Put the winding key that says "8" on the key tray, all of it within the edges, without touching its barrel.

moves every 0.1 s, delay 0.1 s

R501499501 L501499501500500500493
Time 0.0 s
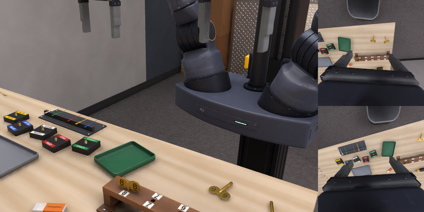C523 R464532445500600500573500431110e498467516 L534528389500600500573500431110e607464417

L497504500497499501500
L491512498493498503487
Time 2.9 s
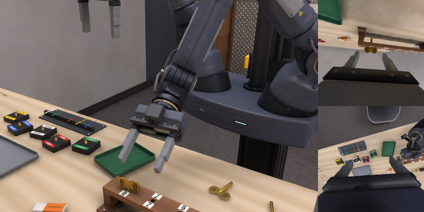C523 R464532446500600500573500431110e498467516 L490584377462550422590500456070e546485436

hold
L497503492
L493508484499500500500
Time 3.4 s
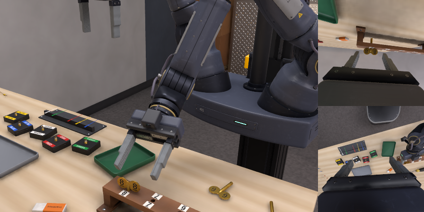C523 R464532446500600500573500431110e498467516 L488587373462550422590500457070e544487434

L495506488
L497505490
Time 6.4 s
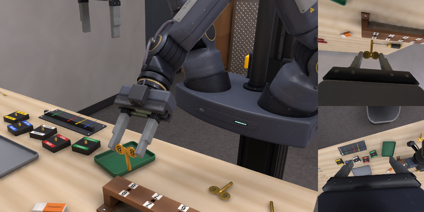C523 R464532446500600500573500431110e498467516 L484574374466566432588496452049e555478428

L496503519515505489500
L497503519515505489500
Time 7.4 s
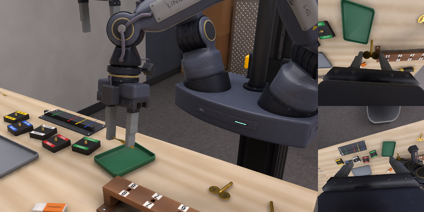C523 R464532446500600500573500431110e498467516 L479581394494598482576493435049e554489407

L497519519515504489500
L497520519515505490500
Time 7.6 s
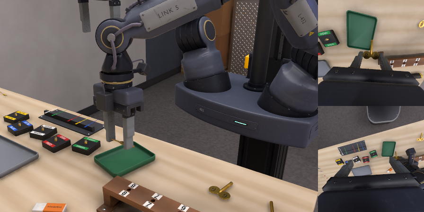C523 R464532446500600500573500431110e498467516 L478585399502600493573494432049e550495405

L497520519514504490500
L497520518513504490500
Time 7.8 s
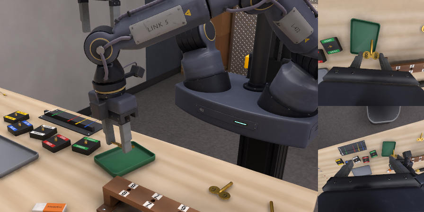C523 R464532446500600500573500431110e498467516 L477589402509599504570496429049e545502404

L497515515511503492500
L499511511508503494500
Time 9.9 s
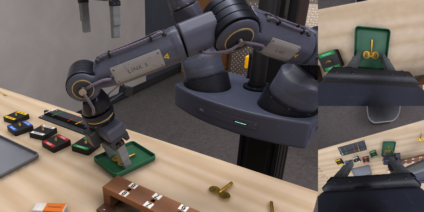C523 R464532446500600500573500431110e498467516 L476602410523595520565500424060e536519404

L503470503500500500540
L506467504500500500537
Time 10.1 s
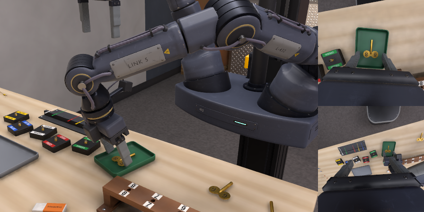C523 R463532446500600500573500431110e498467516 L476598410523595520565500424073e537517405

L509464506
L511461507
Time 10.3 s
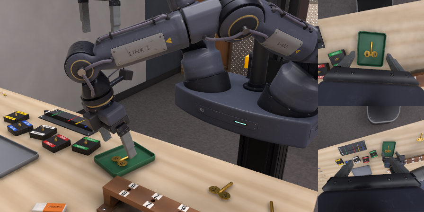C523 R464532446500600500573500431110e498467516 L477591411523595520565500424102e538513405

L511465507
L509475506
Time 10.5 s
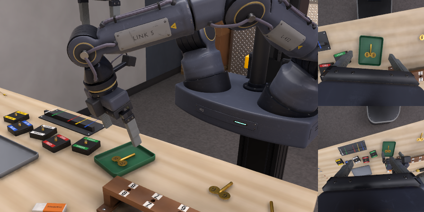C523 R464532446500600500573500431110e498467516 L479583412523595520565500424110e541507405

L505486504
hold
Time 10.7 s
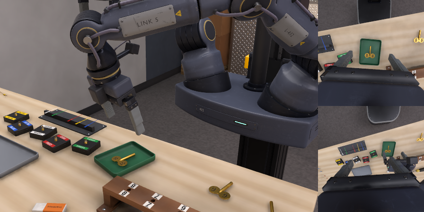C523 R464532446500600500573500431110e498467516 L481578413523595520565500424110e543503406

L501499500
hold
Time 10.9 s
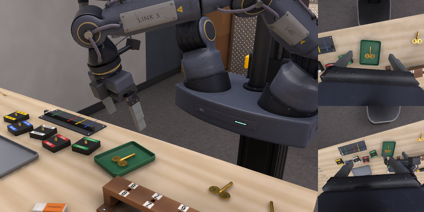C523 R464532446500600500573500431110e498467516 L481576414523595520565500424110e544502406

hold
hold
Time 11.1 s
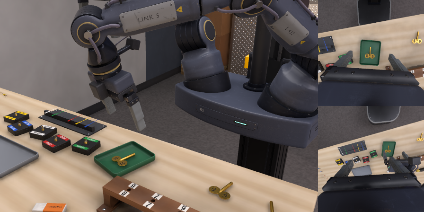C523 R463532446500600500573500431110e498467516 L481576414523595520565500424110e544502406

hold
hold
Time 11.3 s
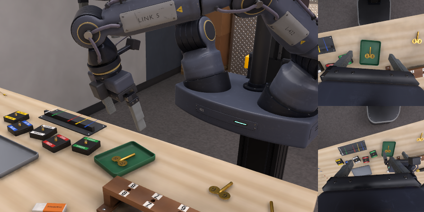C523 R464532446500600500573500431110e498467516 L481576414523595520565500424110e544502406

hold
hold
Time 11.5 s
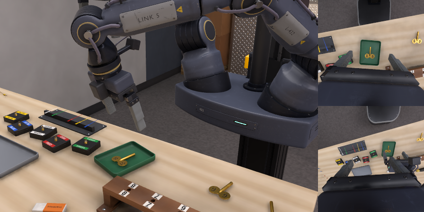C523 R464532446500600500573500431110e498467516 L481576414523595520565500424110e544502406

done
